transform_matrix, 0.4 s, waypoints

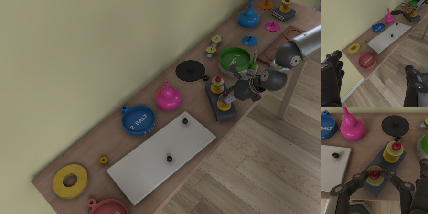R 549 -306 965, 64 -2 -77, 0 -100 3, 22, tips 0 -21 145, 23 93 137, 0 18 147, -23 93 137. L 409 344 1122, 66 -54 -52, -74 -59 -32, 126, tips 0 76 145, 23 -74 147, 0 -74 147, -23 -74 147. Base. Camera 240 362 1816, 44 -44 -78, -78 -62 -9
right matrix: 0.768 0.000 0.641 0.549 0.020 -1.000 -0.024 -0.306 0.640 0.031 -0.767 0.965; gripper: 0.022; thumb: 0.000 -0.021 0.145; index: 0.023 0.093 0.137; middle: 0.000 0.018 0.147; ring: -0.023 0.093 0.137
left matrix: 0.130 -0.739 0.661 0.409 -0.598 -0.590 -0.543 0.344 0.791 -0.324 -0.518 1.122; gripper: 0.126; thumb: 0.000 0.076 0.145; index: 0.023 -0.074 0.147; middle: 0.000 -0.074 0.147; ring: -0.023 -0.074 0.147
base: 0.000 0.000 0.000

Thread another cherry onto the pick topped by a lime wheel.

right matrix: 0.768 -0.001 0.641 0.549 0.019 -1.000 -0.024 -0.306 0.641 0.031 -0.767 0.965; gripper: 0.032; thumb: 0.000 -0.026 0.145; index: 0.023 0.101 0.130; middle: 0.000 0.024 0.147; ring: -0.023 0.101 0.130
left matrix: 0.130 -0.739 0.661 0.409 -0.597 -0.590 -0.543 0.344 0.792 -0.324 -0.518 1.122
